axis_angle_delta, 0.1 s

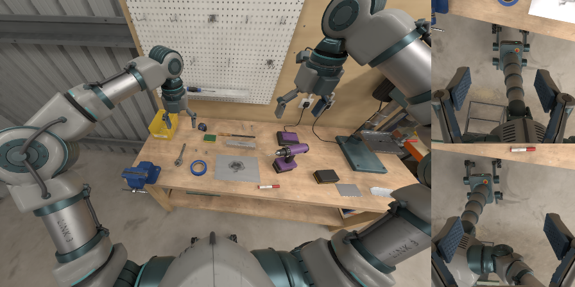R 377 -253 608, 0 0 -100, 0 -100 0, 96. L 472 98 502, -1 0 -100, 0 -100 0, 79. Base. Camera 68 -6 872, 64 -4 -77, -6 -100 0

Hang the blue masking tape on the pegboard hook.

right position: -0.1 -0.1 0.0; rotation: -0.23 -0.97 -0.09 0.1
left position: 1.4 0.3 -4.9; rotation: 0.03 -0.66 -0.75 0.7; gripper: 6.9
base: 0.0 0.0 0.0
